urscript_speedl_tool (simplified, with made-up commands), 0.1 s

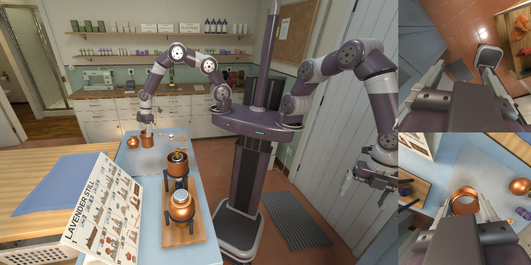R -310 505 910, -12 98 -12, -76 -1 65, 61. L 541 469 418, 0 100 0, -86 0 50, 94. Base. Camera 1585, 0 48 88, 100 -1 0

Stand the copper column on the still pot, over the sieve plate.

right: speedl(in_tool([0.123, -0.195, -0.056, 0.04, -0.04, -0.11]), a=5)
right: rq_move(117)
left: speedl(in_tool([0.000, 0.000, 0.000, 0.00, 0.00, 0.00]), a=5)
left: rq_move(0)
set_base([0.000, 0.000, 0.00])
